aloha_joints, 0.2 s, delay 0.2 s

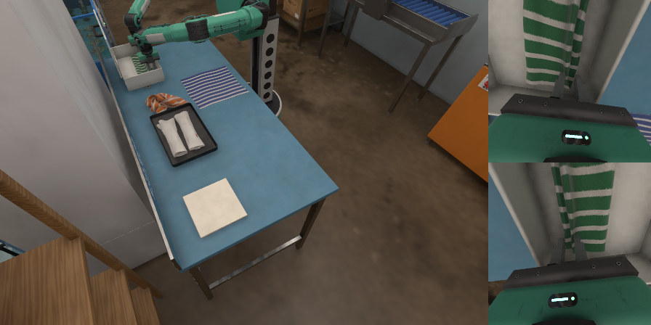R joints 95 29 -105 80 -85 78 -41, 686 -166 37, 2 0 -100, 100 1 2, 19. L joints 100 15 -113 75 104 -72 -35, 685 55 40, 2 -1 -100, -100 1 -2, 19. Torso joints 536. Base. Camera 854 1535 967, -28 -53 -80, -88 48 -1
[1.737, 0.268, -1.970, 1.301, 1.814, -1.257, -0.609, 0.18, 1.651, 0.513, -1.825, 1.401, -1.481, 1.359, -0.709, 0.17, 0.536, 0.000, 0.000, 0.000]

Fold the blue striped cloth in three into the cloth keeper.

[1.761, 0.272, -1.944, 1.299, 1.841, -1.306, -0.619, 0.20, 1.691, 0.512, -1.828, 1.396, -1.434, 1.392, -0.722, 0.20, 0.537, 0.000, 0.000, 0.000]
